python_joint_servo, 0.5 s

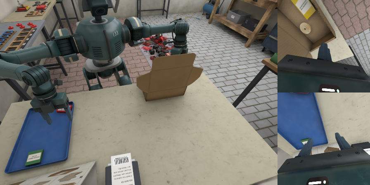R joints 114 68 -102 111 -88 90 -122, 449 -331 122, 20 -5 -98, 27 96 0, 74. L joints 94 77 -73 120 -85 101 -111, 387 337 140, 17 0 -98, -41 91 -7, 0. Torso joints 252. Base. Camera 870 -175 618, -60 32 -73, 46 89 1
right.servo_j([1.983, 1.178, -1.775, 1.932, -1.535, 1.573, -2.133])
right.gripper.move(0.074)
left.servo_j([1.642, 1.344, -1.271, 2.103, -1.490, 1.755, -1.945])
left.gripper.move(0.000)
torso.move(0.252)
base.move(0.000, 0.000, 0.000)

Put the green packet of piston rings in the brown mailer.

right.servo_j([1.951, 1.274, -1.832, 1.560, -1.571, 1.499, -2.597])
left.servo_j([1.643, 1.343, -1.271, 2.102, -1.490, 1.756, -1.945])
